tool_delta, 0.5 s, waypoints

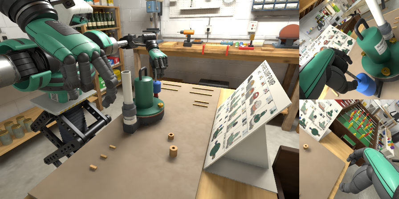R -115 129 290, 0 100 0, 94 0 -34, 62, tips 15 8 125, 23 85 126, 7 86 126, -10 40 66, -21 39 60. L 32 258 811, 10 96 -26, -33 28 90, 46, tips 15 -16 124, 24 -77 125, 6 -77 125, -10 -41 65, -22 -40 59. Base. Camera 1254, -1 43 90, 100 3 0

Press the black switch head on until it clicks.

R501501501500500500501t500500500i500500500m500500500r500500500l500500500 L500507521500501500501t500500500r500500500l501501501
